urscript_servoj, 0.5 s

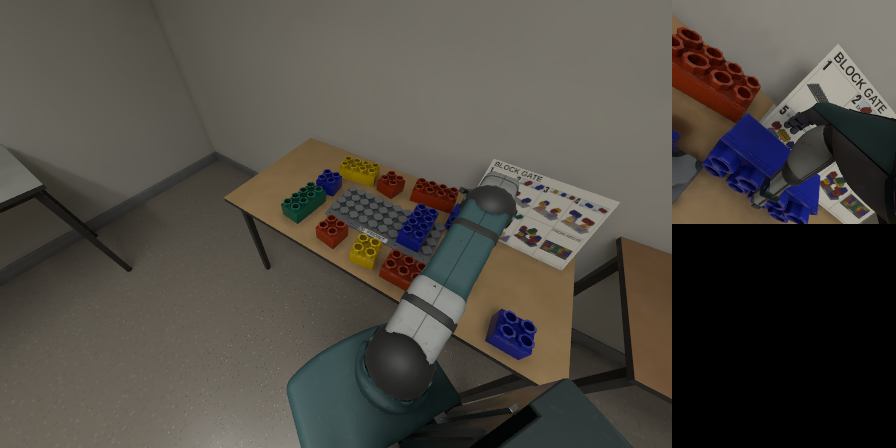R joints 63 65 56 21 0, 418 -670 134, 0 0 -100, 46 -89 0, 96, tips 15 -13 123, 21 106 124, 4 107 126. Torso joints 627. Base. Camera 11 140 856, 60 -27 -75, -41 -91 0
servoj([1.0992, 1.1415, 0.9859, 0.3649, -0.0026])
rq_move(0)
set_thumb([0.015, -0.013, 0.123])
set_index([0.021, 0.106, 0.124])
set_middle([0.004, 0.107, 0.126])
set_torso([0.627])
set_base([0.000, 0.000, 0.0000])

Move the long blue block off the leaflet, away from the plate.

servoj([1.0990, 1.2333, 0.9486, 0.3088, -0.0024])
set_thumb([0.016, -0.013, 0.123])
